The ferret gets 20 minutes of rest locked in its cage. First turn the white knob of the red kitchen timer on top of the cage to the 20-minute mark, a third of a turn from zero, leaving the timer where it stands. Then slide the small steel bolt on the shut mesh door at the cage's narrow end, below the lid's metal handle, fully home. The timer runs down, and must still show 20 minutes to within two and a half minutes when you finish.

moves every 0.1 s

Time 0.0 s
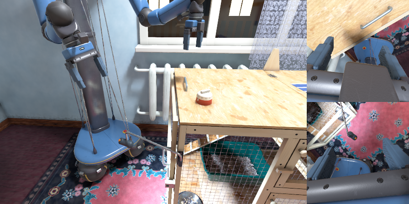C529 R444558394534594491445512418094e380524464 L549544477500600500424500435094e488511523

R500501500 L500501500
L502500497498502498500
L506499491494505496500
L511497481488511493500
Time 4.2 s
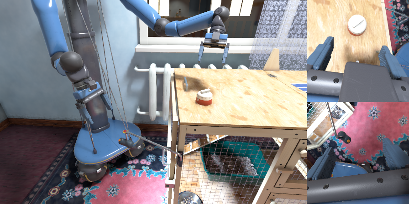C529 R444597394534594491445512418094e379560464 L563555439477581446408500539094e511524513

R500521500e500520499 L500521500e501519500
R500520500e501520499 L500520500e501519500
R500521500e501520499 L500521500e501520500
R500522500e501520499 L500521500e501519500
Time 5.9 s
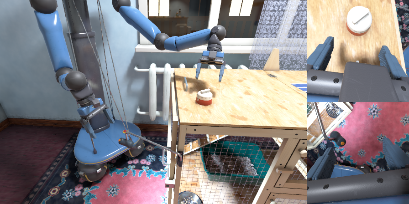C529 R444614394534594491445512418094e380580464 L562573436477580445408500539094e510543511

L484515461496501501494
L485518463496500501500
L488517470498500501492
L492513480499500500500
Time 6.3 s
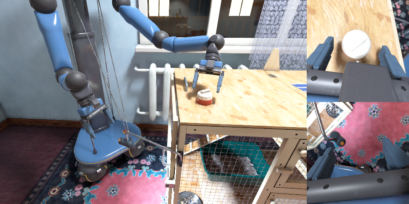C529 R444614394534594491445512418094e380580464 L555580419474577442408499540094e508538504

L495509488
L498506495
hold
hold
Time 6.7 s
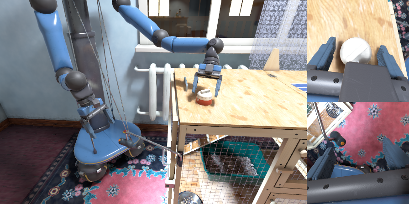C529 R444614394534594491445512418094e380580464 L554582416474577441408500540086e508537502

L500501501500500500467
hold
L500501500
hold
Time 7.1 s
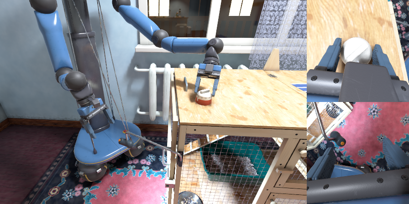C529 R444614394534594491445512418094e380580464 L554582416474577441408500540064e508537503

hold
hold
L500508500
L500515500
L500518500500497500500
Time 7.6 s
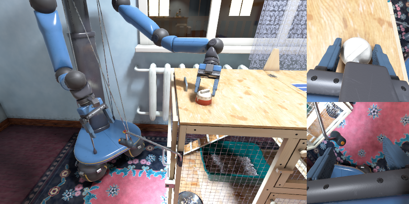C529 R443613395534594490445512418094e380580464 L554582416474576440408500540064e508536502

L501519500501494500500
L501519500502488500500
L501519499502482500500
L502519499502478500500
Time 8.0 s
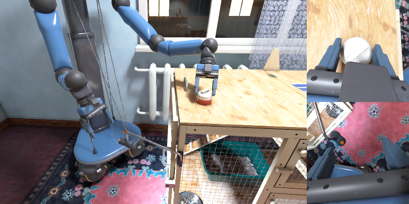C529 R443614395534594490445512418094e380580464 L554582416487576436402500520064e504545505

L502519499502476500500
L502519500502475500500
L502519500502475500500
L502519500502474501500
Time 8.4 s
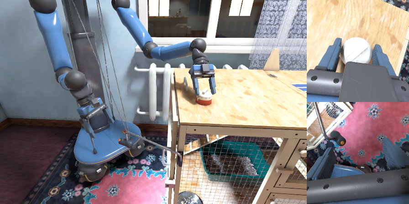C529 R443614395534594490445512418094e380580464 L555582416512575435402500483064e495555508

L502519500502474501500
L501519500502475501500
L501519501502475501500
L501520501502475502500
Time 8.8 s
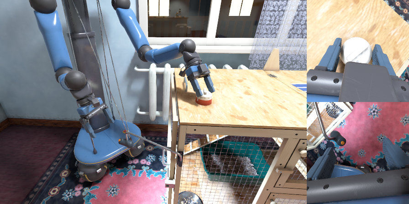C529 R443614395534594490445512418094e380580464 L556582416535575444415500447064e487560508

L501520501502474502500
L501520501502474502500
L501520501503475503500
L500520501503475503500
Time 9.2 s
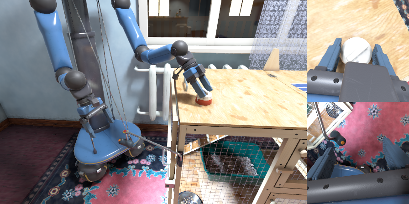C529 R443613395534594490445512418094e380580464 L557582417554575461441500419064e483560504

L500520501502474503500
L500519502502474503500
L500519502502475503500
L500519502501475503500
